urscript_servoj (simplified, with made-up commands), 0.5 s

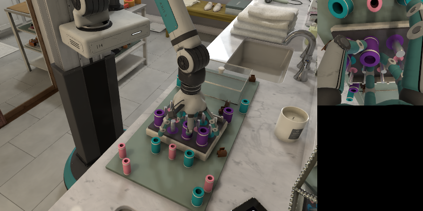R joints 2 39 104 1 36 -139, 596 -11 97, 2 1 -100, -73 69 -1, 30, tips 0 -23 146, 89 -29 145, 13 18 146, -14 19 147, -89 -29 145. Torso joints 771. Base. Camera 970 -501 672, -57 54 -62, 69 73 0
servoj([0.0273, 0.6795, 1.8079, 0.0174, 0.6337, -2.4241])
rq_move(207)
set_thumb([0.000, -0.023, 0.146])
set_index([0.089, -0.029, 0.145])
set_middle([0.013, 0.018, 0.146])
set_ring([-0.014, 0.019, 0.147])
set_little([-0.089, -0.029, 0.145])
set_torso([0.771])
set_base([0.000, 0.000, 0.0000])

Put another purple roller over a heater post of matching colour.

servoj([0.0262, 0.6799, 1.8084, 0.0159, 0.6345, -2.4455])
rq_move(203)
set_thumb([0.000, -0.024, 0.146])
set_index([0.090, -0.030, 0.145])
set_middle([0.014, 0.020, 0.146])
set_ring([-0.014, 0.020, 0.147])
